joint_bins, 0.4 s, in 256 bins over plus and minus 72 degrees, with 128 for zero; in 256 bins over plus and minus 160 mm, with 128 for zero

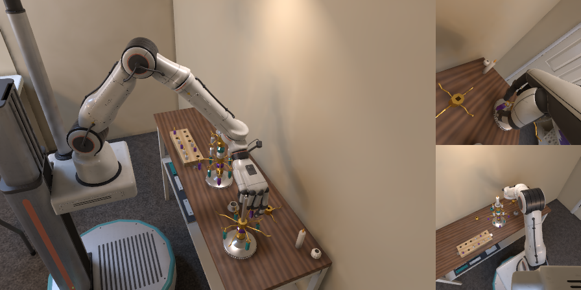R joints 18 31 106 -83 59 94, 565 -334 104, -14 -19 -97, 16 -97 17, 13, tips 30 40 177, 30 92 177, 8 57 91, -14 54 84, -30 54 77. Torso joints 506. Base. Camera 170 -952 945, 30 74 -60, 93 -36 3

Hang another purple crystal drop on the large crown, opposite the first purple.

127 128 125 130 130 124 24 128 128 128 128 128 128 128 128 128 128 128 128 128 128 128 128 128 128 128
